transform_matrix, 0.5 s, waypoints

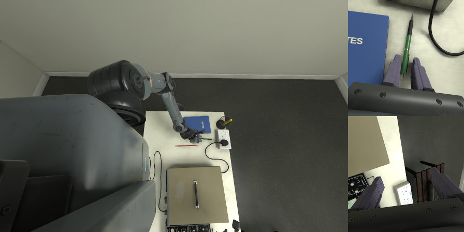R 431 -260 275, 48 -2 -87, 87 -3 48, 94. L 377 230 18, 57 -6 -82, -10 -99 0, 24. Base. Camera 164 56 990, 3 36 -93, 100 -7 0
right matrix: 0.030 0.874 0.484 0.431 1.000 -0.026 -0.015 -0.260 -0.001 0.484 -0.875 0.275; gripper: 0.094
left matrix: 0.813 -0.102 0.573 0.377 -0.084 -0.995 -0.059 0.230 0.576 0.000 -0.817 0.018; gripper: 0.024
base: 0.000 0.000 0.000

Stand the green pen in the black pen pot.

right matrix: 0.030 0.874 0.484 0.431 1.000 -0.026 -0.015 -0.260 -0.001 0.485 -0.875 0.275
left matrix: 0.814 -0.102 0.572 0.377 -0.084 -0.995 -0.058 0.230 0.575 -0.001 -0.818 0.017; gripper: 0.000
